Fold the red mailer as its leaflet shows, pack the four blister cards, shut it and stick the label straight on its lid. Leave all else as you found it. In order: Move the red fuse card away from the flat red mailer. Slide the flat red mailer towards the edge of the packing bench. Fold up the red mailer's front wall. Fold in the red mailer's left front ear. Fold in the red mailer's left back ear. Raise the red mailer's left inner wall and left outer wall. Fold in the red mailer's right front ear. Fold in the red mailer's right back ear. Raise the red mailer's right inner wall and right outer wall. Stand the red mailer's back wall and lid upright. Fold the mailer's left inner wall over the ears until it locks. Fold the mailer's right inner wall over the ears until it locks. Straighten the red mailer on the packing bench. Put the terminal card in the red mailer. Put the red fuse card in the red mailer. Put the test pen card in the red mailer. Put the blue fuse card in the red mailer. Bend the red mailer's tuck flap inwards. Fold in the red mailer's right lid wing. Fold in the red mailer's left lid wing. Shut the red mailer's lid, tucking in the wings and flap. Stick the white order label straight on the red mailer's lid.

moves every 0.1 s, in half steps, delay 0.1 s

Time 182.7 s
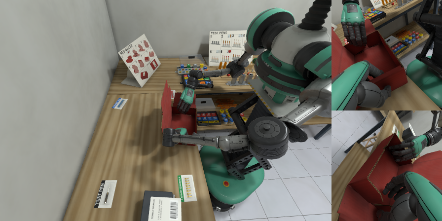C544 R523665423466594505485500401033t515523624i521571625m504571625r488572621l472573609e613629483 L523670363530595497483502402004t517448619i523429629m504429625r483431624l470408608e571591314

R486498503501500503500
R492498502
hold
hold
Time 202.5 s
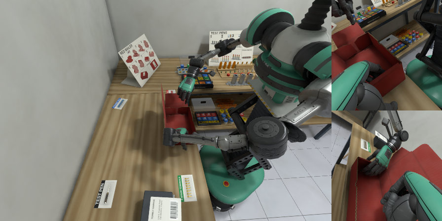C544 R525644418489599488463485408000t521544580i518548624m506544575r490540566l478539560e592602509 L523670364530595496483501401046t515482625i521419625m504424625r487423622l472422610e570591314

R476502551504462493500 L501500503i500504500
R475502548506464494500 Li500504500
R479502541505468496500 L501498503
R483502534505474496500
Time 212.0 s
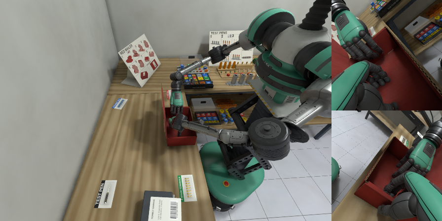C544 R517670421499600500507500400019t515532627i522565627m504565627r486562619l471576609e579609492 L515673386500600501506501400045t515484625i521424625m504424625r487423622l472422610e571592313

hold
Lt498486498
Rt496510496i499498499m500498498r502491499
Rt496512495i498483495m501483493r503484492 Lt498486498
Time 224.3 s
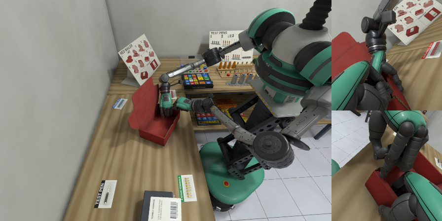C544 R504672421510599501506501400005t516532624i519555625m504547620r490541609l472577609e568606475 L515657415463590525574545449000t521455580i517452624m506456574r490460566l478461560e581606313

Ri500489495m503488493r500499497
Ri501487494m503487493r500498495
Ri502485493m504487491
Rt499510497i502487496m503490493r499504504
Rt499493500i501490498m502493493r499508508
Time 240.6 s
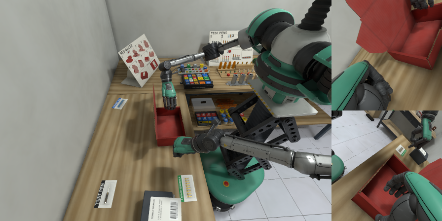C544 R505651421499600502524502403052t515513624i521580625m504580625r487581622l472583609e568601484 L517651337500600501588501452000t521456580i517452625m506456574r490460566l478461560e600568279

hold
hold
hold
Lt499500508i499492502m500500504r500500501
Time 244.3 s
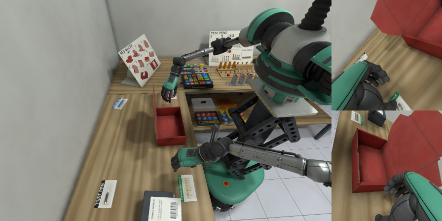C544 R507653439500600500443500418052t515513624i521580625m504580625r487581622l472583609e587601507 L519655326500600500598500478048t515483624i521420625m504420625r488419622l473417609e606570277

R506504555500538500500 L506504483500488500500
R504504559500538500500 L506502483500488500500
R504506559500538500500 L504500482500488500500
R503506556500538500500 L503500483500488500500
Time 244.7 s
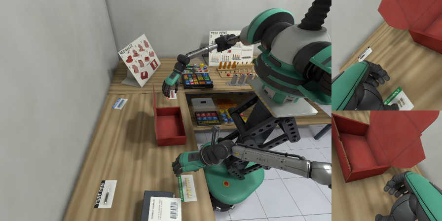C544 R508654452500600500422500437052t515513624i521580625m504580625r487581622l472583609e595597514 L520655322500600500599500487052t515487624i521419625m504420625r488419622l473417609e608570276

R503504556500538500500 L503502483500488500500
R504504559500538500500 L504502482500488500500
R505504557500538500500e521478520 L504500482500488500500
R503504556501538498500 L503500483500488500500
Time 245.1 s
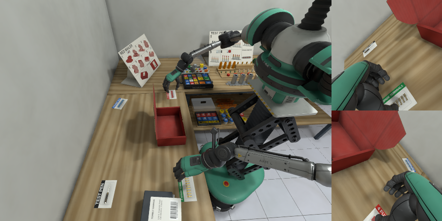C544 R508655464499600500407499463052t515513624i521580625m504580625r487581622l472583609e601593519 L521656318500600501600500496052t515487624i521419625m504420625r488419622l473417609e610570276

R503506556501536498500 L503502483498488499500
R503504549500532500500 L502500485498490499500
R503504540500526500500 L503500488500492500500
R503502530500520500500 L504500490500494500500
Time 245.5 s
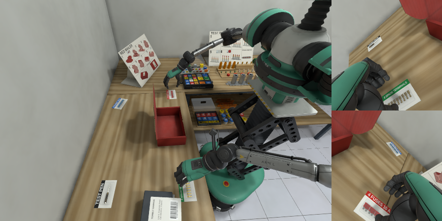C544 R509656475500600500401500486052t515513624i521580625m504580625r487581622l472583609e604590521 L522656315500600500600500504052t515487624i521419625m504420625r488419622l473417609e611570275

R501502522500514500500 L503500492500496500500
R500500512 L500500496500498500500
R500500504500502500500
R500500500
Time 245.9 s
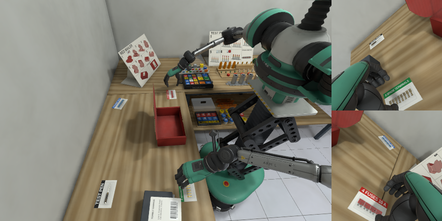C544 R509657478500600500400500493052t515513624i521580625m504580625r487581622l472583609e605590522 L522656314500600500600500506052t515487624i521419625m504420625r488419622l473417609e611570275

hold
L502504501
L502528501
L502554504
L501566503e472518511
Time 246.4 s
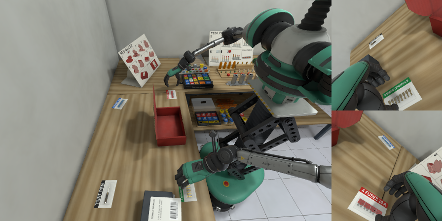C544 R509657478500600500400500493052t515513624i521580625m504580625r487581622l472583609e605590522 L522660314500600500600500506052t515487624i521419625m504420625r488419622l473417609e609572276

L500564500e474518512
L500544500e483516508
L502524501e492510505
L502516501e492508505
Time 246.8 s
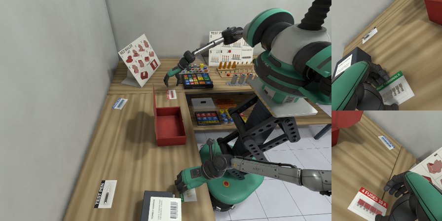C544 R509657478500600500400500493052t515513624i521580625m504580625r487581622l472583609e605590522 L522672314500600500600500506052t515487624i521419625m504420625r488419622l473417609e605575278

L500512500
L500508500
hold
Li499500500
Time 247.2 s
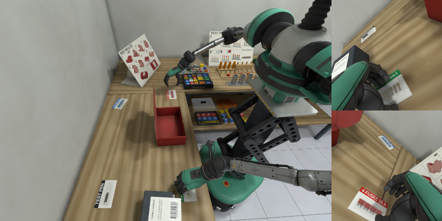C544 R509657478500600500400500493052t515513624i521580625m504580625r487581622l472583609e605590522 L522674314500600500600500506052t515487624i521420625m504420625r488419622l473417609e604576279

hold
Lt500497500i500503500m500502500r500503500l500502500
Lt500495500i500505500m500505500r500505500l500504500
L503502499r500505500l500504500
Lt500496500i500505500m500505500r500505500l500504500
Lt500496500i500505500m500505500r500505500l500504500
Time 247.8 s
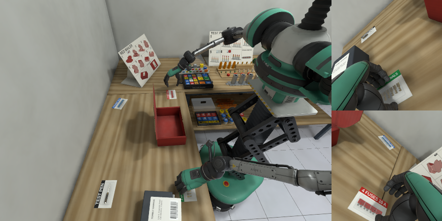C544 R509657478500600500400500493052t515513624i521580625m504580625r487581622l472583609e605590522 L522674315500600500600500506044t515482624i521423625m504425625r488424622l472421609e605576279

Lt500496500i500505500m500505500r500505500l500504500
Lt500499500i500505500m500505500r500505500l500504500
Lt500501500i500505500m500499500r500505500l500504500
Li500505500m500499500r500505500l500504500
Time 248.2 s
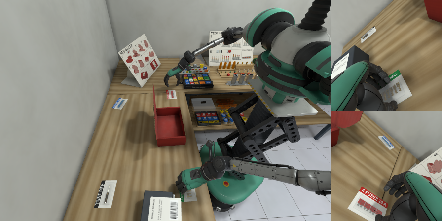C544 R509657478500600500400500493052t515513624i521580625m504580625r487581622l472583609e605590522 L522674315500600500600500506038t515481625i521427626m504429625r488430622l472426609e605576279

Li500506500r499500500l500505500
Li500506500r500499500l500505500
Lt500496500i500501500m500501500r500501500
Lt500491499i500503499m500502500r500501500
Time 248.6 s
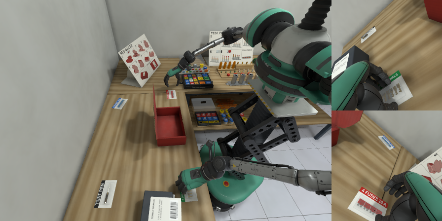C544 R509657478500600500400500493052t515513624i521580625m504580625r487581622l472583609e605590522 L522674315500600500600500506039t515483625i521431626m504427625r487431622l472432609e605576279

Lt501487498i500505498m500503499r500502500
L501502498t501486497i500506498m500503499r500502499
Li500508498m500503499
Ll500501500
hold
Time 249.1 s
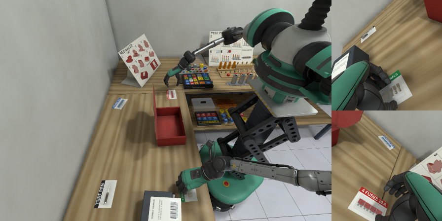C544 R509657478500600500400500493052t515513624i521580625m504580625r487581622l472583609e605590522 L522674315500600500600500506035t515481624i521431625m504430625r487432621l472433609e605576279

hold
L501482498
L500458500
L496426510500504500500
L495408520500512500500
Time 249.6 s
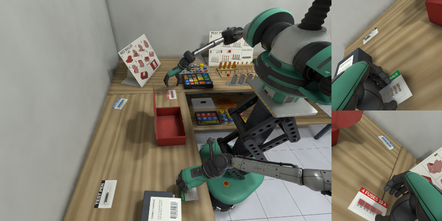C544 R509657478500600500400500493052t515513624i521580625m504580625r487581622l472583609e605590522 L522665315500600500600500505035t515480624i521430625m504430625r487433621l472434609e608573277

L491428541500522500500
L488462561500532500500
L483484569500536500500
L483492569500536500500e461496513
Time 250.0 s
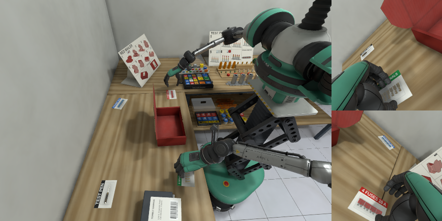C544 R509657478500600500400500493052t515513624i521580625m504580625r487581622l472583609e605590522 L519655327500600500599500483035t515480624i521430625m504430625r487433621l472434609e606570277

L484494568501536498500e457492516
L485494569500536500500
L484494570500536500500
L484494570500536500500
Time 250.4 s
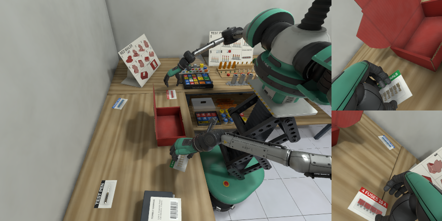C544 R509657478500600500400500493052t515513624i521580625m504580625r487581622l472583609e605590522 L516654342500600500590500457035t515480624i521430625m504430625r487433621l472434609e596569281

L485494569502538501500
L485494569502538501500
L484494568500536500500
L485496569500536500500e451496538
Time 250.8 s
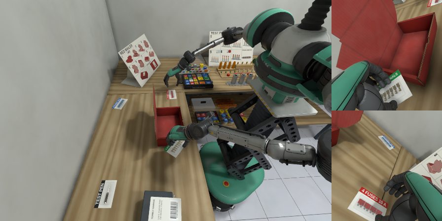C544 R509657478500600500400500493052t515513624i521580625m504580625r487581622l472583609e605590522 L512652357500600500575500434035t515480624i521430625m504430625r487433621l472434609e585569288

L487496570500536500500e454498540
L487496570500536500500
L488496568500536500500
L490498569500536500500
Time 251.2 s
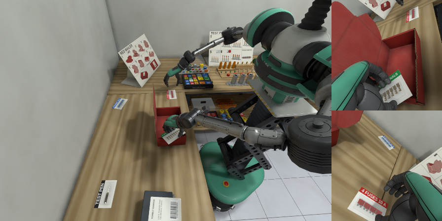C544 R509657478500600500400500493052t515513624i521580625m504580625r487581622l472583609e605590522 L510652372500600500554500416035t515480624i521430625m504430625r487433621l472434609e576571297

L490498569502536501500
L490498569502536501500
L492498570500536500500
L492498570500536500500e464514565
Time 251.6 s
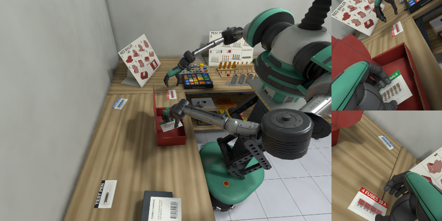C544 R509657478500600500400500493052t515513624i521580625m504580625r487581622l472583609e605590522 L507651387501600500529500404035t515480624i521430625m504430625r487433621l472434609e568576309

L492498566501530503500e468512563
L492498561501524503500
L493498552500516500500
L495498542500510500500
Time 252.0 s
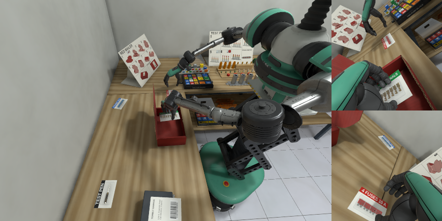C544 R509657478500600500400500493052t515513624i521580625m504580625r487581622l472583609e605590522 L505651401500600500510500401035t515480624i521430625m504430625r487433621l472434609e563579322

L498500522
hold
hold
hold
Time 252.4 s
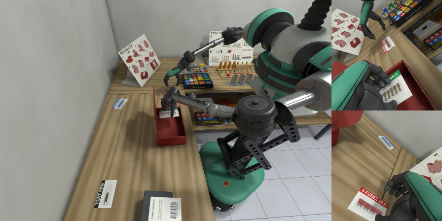C544 R509657478500600500400500493052t515513624i521580625m504580625r487581622l472583609e605590522 L505651404500600500508500400035t515480624i521430625m504430625r487433621l472434609e562580325

L500498500
L500502500
L498526499
L499552497500502500500
L499562497
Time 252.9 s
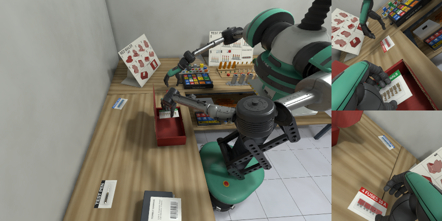C544 R509657478500600500400500493052t515513624i521580625m504580625r487581622l472583609e605590522 L505655404500600500508500400035t515480624i521430625m504430625r487433621l472434609e562583326

L500562500e504528524
L500554500
L500544500t500488498i499508498m500504499r500500501
L502532501
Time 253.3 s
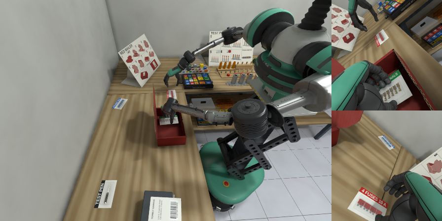C544 R509657478500600500400500493052t515513624i521580625m504580625r487581622l472583609e605590522 L505668403500600500508500400035t515480624i521430625m504430625r487433621l472434609e563589331

L502522501
L501512498r501502500
hold
hold
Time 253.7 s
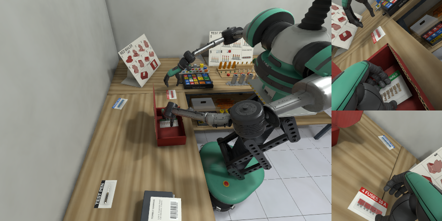C544 R509657478500600500400500493052t515513624i521580625m504580625r487581622l472583609e605590522 L505672404500600500508500400035t515480624i521431625m504430625r488433622l472434609e564591332

hold
Lt500494499i500504499m500502499r500501500
Lt500499500i500500501m500500501r499500500
Lt500501500i500499500m500499500r500499500l500499500
Lt500501500i500498500m500498500r500498500l500498500
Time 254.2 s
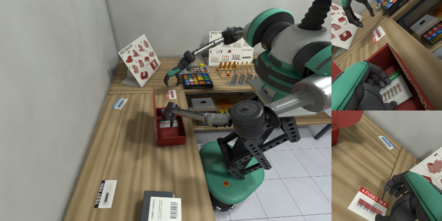C544 R509657478500600500400500493052t515513624i521580625m504580625r487581622l472583609e605590522 L505672403500600500508500400037t515482624i521429626m504429626r487433622l472433609e564591332

L500500500t500502499i500498499m500498499r501497500l500497500
Lt500503500i500497500m500496500r500496500l500496500
Lt500507500i500491500m500490500r500487500l500486500
Lt500511500i500486500m500486500r500486500l500482500
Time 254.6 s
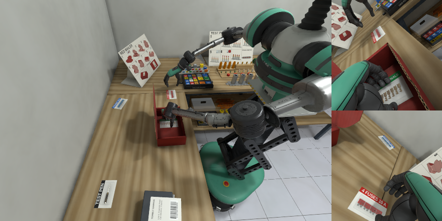C544 R509657478500600500400500493052t515513624i521580625m504580625r487581622l472583609e605590522 L505672403500600500508500400045t514485624i521425625m504424625r488427622l472427610e564591332

Lt500508500m500489500r500486500l501486500
hold
Ll501497499
hold
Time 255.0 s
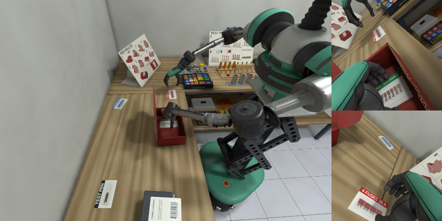C544 R509657478500600500400500493052t515513624i521580625m504580625r487581622l472583609e605590522 L505672403500600500508500400064t514493624i521414625m504414625r488413622l473413609e564591332

hold
hold
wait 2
L501474498
L503448499
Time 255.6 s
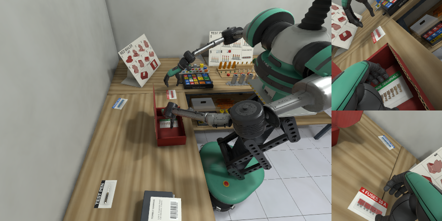C544 R509657478500600500400500493052t515513624i521580625m504580625r487581622l472583609e605590522 L505672404500600500508500400065t514493624i521414625m504413625r488413622l473411609e564590331

L503438499
L507440497e494462472
L513446487500498500500e497462463
L519454477e505466454
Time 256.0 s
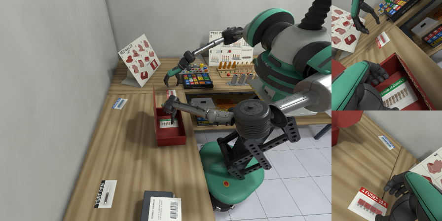C544 R509657478500600500400500493052t515513624i521580625m504580625r487581622l472583609e605590522 L506659403499600500508500400065t514493624i521414625m504413625r488413622l473411609e563582324

L525458471501498498500
R501498498 L526458469501498498500
L528466463498496499500
L531474458498496499500
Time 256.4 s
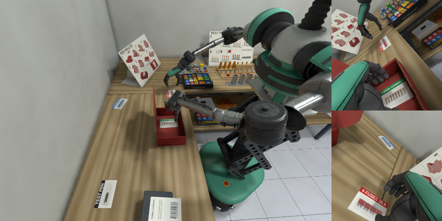C544 R509657478500600500400500493052t515513624i521580625m504580625r487581622l472583609e605590522 L511650396499600500510500400065t514493624i521414625m504413625r488413622l473411609e566576313

L534476457501496498500
L535478456501496498500
L534478453500496500500
L534478453498496499500e531474454
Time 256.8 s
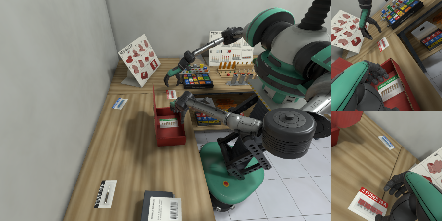C544 R509657478500600500400500493052t515513624i521580625m504580625r487581622l472583609e605590522 L519645387499600500513500401065t514493624i521414625m504413625r488413622l473411609e573572301

L535478456499496497500
L534478457501496498500
L535478456500496500500
L534478453498496499500
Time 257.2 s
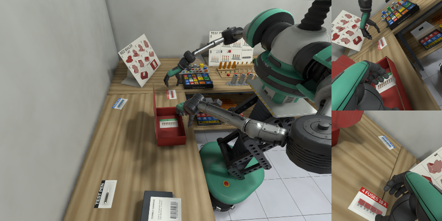C544 R509657478500600500400500493052t515513624i521580625m504580625r487581622l472583609e605590522 L526640377500600501517501401065t514493624i521414625m504413625r488413622l473411609e582568291

L533478455498496499500
R500502500 L533478455500496500500
R500510500 L535478456501496498500
R500518500 L535478456501496498500
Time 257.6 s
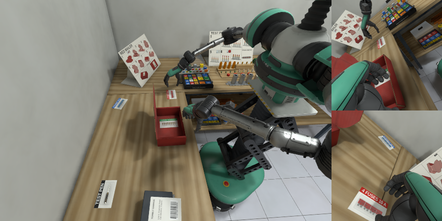C544 R509657478500600500400500493052t515513624i521580625m504580625r487581622l472583609e605590522 L534635367499600500520500402065t514493624i521414625m504413625r488413622l473411609e593566283

R500522500501502498500 L535478456498496499500
R503522499 L535478456498496499500
R503522499 L533478455501496498500
R500522500 L533478455501496498500
